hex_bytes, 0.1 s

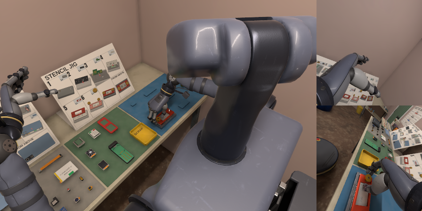R 1 779 700, 0 100 1, -78 0 -62, 33, tips 15 23 124, 24 71 125, 7 71 125, -10 41 65, -21 39 59. L -354 383 492, 49 9 87, 82 29 -49, 96, tips 15 12 123, 21 -106 124, 4 -106 125, -13 -107 122, -28 -104 102. Base. Camera 824, 0 70 71, 100 0 0

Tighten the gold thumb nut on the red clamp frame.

7F97FE7F97F57F6574BFB800800800800800800800800800800800800800800800800800800800800800000800800800800800800800800800800800800800800800800800800
